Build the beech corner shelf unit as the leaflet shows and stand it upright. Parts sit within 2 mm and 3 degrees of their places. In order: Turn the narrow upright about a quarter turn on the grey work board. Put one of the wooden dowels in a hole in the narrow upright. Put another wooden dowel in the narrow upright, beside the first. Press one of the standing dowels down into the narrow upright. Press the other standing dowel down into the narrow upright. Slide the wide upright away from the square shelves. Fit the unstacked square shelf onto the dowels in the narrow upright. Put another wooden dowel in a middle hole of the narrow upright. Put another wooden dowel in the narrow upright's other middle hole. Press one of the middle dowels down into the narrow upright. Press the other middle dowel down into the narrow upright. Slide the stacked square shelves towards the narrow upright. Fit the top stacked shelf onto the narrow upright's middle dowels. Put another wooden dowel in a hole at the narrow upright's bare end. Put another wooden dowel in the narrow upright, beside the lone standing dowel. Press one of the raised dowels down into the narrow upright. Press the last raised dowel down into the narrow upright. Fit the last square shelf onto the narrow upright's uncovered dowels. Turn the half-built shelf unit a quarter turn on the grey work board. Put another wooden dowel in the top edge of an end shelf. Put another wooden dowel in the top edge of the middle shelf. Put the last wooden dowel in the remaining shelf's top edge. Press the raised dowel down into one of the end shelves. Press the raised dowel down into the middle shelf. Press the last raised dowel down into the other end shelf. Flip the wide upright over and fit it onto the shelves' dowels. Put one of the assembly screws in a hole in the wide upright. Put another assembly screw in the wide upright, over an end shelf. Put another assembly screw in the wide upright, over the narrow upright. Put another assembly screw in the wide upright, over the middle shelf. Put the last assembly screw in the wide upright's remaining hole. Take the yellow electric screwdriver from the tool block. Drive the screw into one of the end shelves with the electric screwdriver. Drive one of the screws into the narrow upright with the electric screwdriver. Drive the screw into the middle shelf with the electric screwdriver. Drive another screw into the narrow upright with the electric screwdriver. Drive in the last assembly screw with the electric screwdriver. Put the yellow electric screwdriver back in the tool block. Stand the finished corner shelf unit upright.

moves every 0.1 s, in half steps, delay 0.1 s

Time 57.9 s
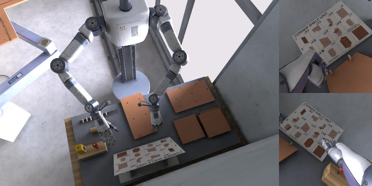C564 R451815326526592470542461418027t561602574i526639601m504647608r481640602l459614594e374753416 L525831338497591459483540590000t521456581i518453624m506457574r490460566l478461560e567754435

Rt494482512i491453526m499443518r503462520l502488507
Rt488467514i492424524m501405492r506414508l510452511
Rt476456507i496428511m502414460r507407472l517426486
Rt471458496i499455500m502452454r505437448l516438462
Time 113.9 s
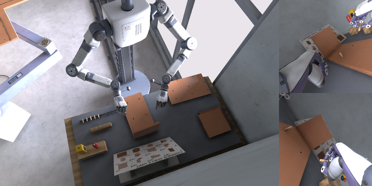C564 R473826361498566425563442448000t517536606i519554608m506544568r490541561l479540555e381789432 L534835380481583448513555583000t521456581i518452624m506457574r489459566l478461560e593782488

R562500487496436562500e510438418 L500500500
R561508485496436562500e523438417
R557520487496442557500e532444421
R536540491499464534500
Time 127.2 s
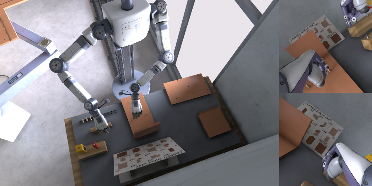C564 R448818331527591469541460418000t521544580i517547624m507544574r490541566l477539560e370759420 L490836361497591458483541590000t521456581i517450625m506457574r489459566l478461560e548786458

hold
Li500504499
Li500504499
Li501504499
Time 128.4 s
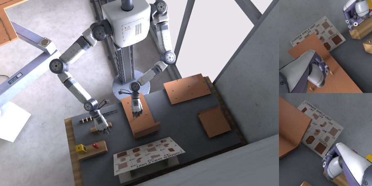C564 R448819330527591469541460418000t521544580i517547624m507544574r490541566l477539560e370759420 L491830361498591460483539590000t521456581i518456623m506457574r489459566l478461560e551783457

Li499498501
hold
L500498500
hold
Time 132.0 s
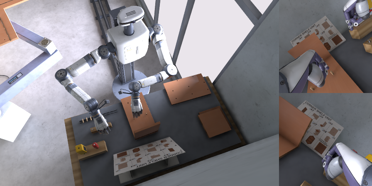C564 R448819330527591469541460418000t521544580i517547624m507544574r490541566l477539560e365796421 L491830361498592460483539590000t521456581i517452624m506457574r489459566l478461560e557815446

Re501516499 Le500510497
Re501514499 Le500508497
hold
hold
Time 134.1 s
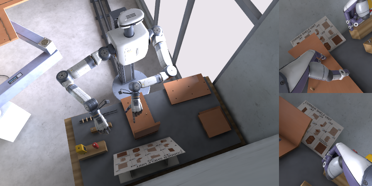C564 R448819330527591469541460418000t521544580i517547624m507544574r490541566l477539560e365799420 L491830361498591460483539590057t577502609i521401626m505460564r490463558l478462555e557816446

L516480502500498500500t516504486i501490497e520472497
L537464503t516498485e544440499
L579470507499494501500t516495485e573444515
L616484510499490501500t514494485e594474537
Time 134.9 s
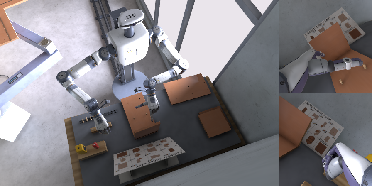C564 R448819330527591469541460418000t521544580i517547624m507544574r490541566l477539560e365800420 L528825364500591458474540588055t613496571i522392623m505460564r490463558l478462555e585809458

L634500512500490500500t508491481
L640500512499488501500t507490481
L637500512499488501500t505491482e560500567
L636500511499490501500e554490565
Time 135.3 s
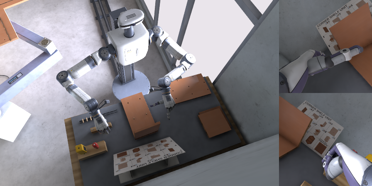C564 R448819330527591469541460418000t521544580i517547624m507544574r490541566l477539560e365799420 L556825367503591458467540585043t622484547i522392623m505460564r490463558l478462555e598811472

L636500511499490501500
L637500512500488500500
L637500512500488500500
L636500511499490501500e529492553
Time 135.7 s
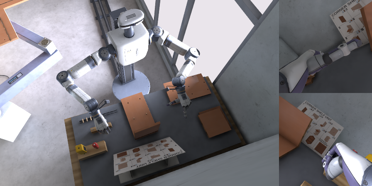C564 R448819330527591469541460418000t521544580i517547624m507544574r490541566l477539560e365800420 L585825370505591458460541582041t623481541i522392623m505460564r490463558l478462555e607810485

L637502512499490501500e526488550
L636500513499490501500
L637500512499488501500
L638500511499488501500
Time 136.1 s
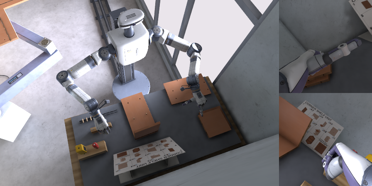C564 R448819330527591469541460418000t521544580i517547624m507544574r490541566l477539560e365799420 L614825373507590458453541579040t623481541i522392623m505460564r490463558l478462555e611808494

L636500511499490501500
L637500512499490501500e507482510
L637500512499488501500e503480497
L637504512500488500500
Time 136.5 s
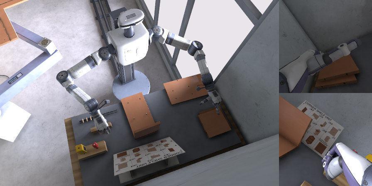C564 R448819330527591469541460418000t521544580i517547624m507544574r490541566l477539560e365800420 L642825376509590458447540575040t623481541i522392623m505460564r490463558l478462555e612805496

L620528509500490500500
L596556507499492499500
L557574504
L521572502
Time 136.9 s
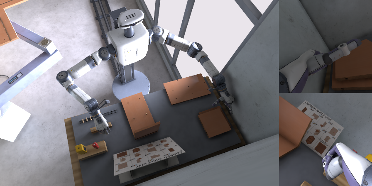C564 R448819330527591469541460418000t521544580i517547624m507544574r490541566l477539560e365799420 L662834378511590458443541572040t623481541i522392623m505460564r490463558l478462555e610807491

L504548501500498500500l501500500
hold
Ll501501499
hold
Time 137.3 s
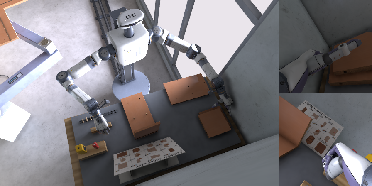C564 R448819330527591469541460418000t521544580i517547624m507544574r490541566l477539560e365799420 L662840378513590458443541571040t623481541i522392623m505460564r490463558l478462555e609810491

L501508501
L499528496
L496548490l499499500
L489552489l499499501
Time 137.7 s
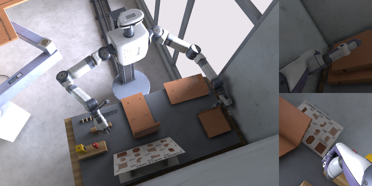C564 R448819330527591469541460418000t521544580i517547624m507544574r490541566l477539560e365799420 L663845377513590458443541571040t623481541i522392623m505460564r490463558l478463554e608812489

L480538488
L465520487
L449506485l501500500
L431502478e500506506
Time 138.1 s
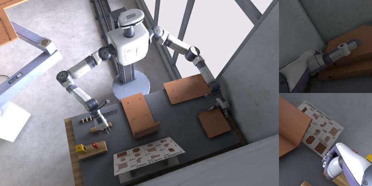C564 R449819330527591469541460418000t521544580i517547624m507544574r490541566l477539560e365799420 L657850375512590458443541571040t623481541i522392623m505460563r490463558l478462555e607815489

L420502472
L410500467i501500500m501501501
L409500469i502501500
L410500470i504503501m500500501
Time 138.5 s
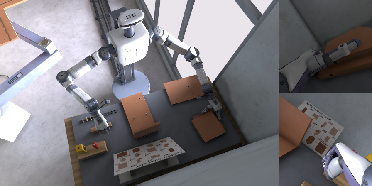C564 R448819330527591469541460418000t521544580i517547624m507544574r490541566l477539560e365799420 L641850369512590458442541571041t623481541i520390623m506460564r490463558l478462554e606817488

L411500472i505505502m500499500
L410498470i505509504e485510479
L410500470i505509504e483508477
L410500470i503509503e479510470
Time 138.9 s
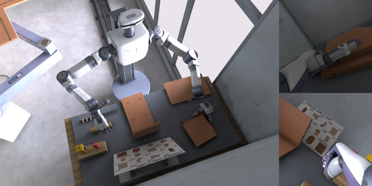C564 R448819330526591469541460418000t521544580i517547624m507544574r490541566l477539560e365800420 L624850363512590458442541570039t623481541i523395624m506460564r490463558l478462554e603820484

L411502472i502507502e478510471
L424504476i499499500
L444504482i498489496
L479500493i496487495
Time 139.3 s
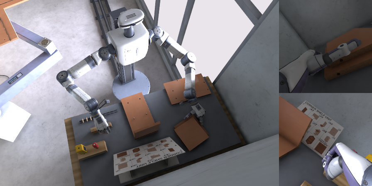C564 R448819330527591469541460418000t521544580i517547624m507544574r490541566l477539560e365799420 L610850359512590458442541570038t623481541i521396625m506459564r490463558l478462554e599822479

L506488500i497488495
L520452506i499489494
L518424513i502499500
L504416530i503504502
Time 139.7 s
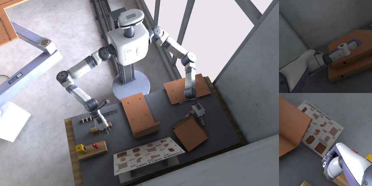C564 R448819330527591469541460418000t521544580i517547624m507544574r490541566l477539560e365799420 L611842359512590458443541571044t623481541i519385620m506459564r490463558l478462554e601818480

L492430555i502506503e535472542
L478454580e540484564
L472478594e538496577
L472492586e530502571
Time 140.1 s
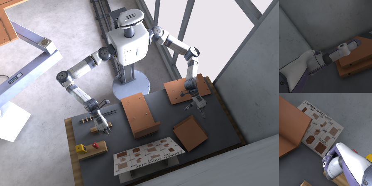C564 R448819330527591469541460418000t521544580i517547624m507544574r490541566l477539560e365799420 L608831374512590458443541571041t623481541i521391623m506459564r490463558l478462554e608815492

L478496566
L488500537
hold
hold
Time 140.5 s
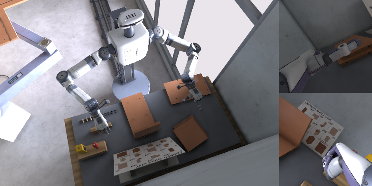C564 R448819330527591469541460418000t521544580i517547624m507544574r490541566l477539560e365799420 L605830383512590458443541571041t623481541i521391623m506459564r490463558l478462554e611815499

hold
Lt495499519i497518505m500497510r500498506l499499504
Lt471493549i495554504
Lt442485557i497556501l500499504
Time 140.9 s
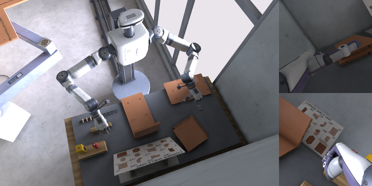C564 R448819330527591469541460418000t521544580i517547624m507544574r490541566l477539560e365799420 L605830383512590458443541571031t617480562i517410628m506458571r490461563l478462557e611815499

Lt421478534r500498504
Lt423480493r500499502
Li500505499l500500501
Li500504499
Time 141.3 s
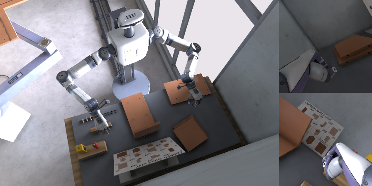C564 R448819330527591469541460418000t521544580i517547624m507544574r490541566l477539560e365799420 L605830383512590458443541571000t526456586i517450625m506457574r490460566l478461559e611815499

Li500503499
Li500501500
hold
R500500497 L500500497i500499500 B498500500
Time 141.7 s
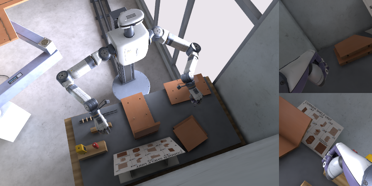C564 R448819330527591469541460418000t521544580i517547624m507544574r490541566l477539560e365799420 L605830383512590458443541571000t521456580i517452625m506456574r490460566l478461560e611815499

R503500492 L503500492 B496500500
R504500487 L504498487 B494501500
R504498485 L504498485i500501500 B492502500
R509498480 L506500480i500502500 B489502500
